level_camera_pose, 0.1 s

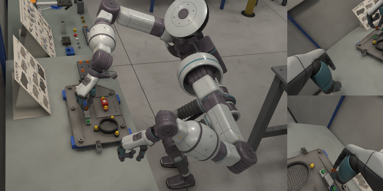R -172 1207 1335, 1 100 1, -73 2 -69, 1, tips 22 43 153, 24 74 155, 9 55 79. L 61 1154 970, -1 100 1, 99 1 12, 29, tips 22 -24 153, 22 -93 155, 9 -54 92. Base. Camera 1348, 6 64 77, 100 -10 0
R457802584501600501427502431001t500500500i500500500m500500500 L515788493499600501599501512029t500500500i500500500m500500500 B500500500

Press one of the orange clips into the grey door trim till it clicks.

R456802569500600500427500431000t501506498i501494498 Li500500499
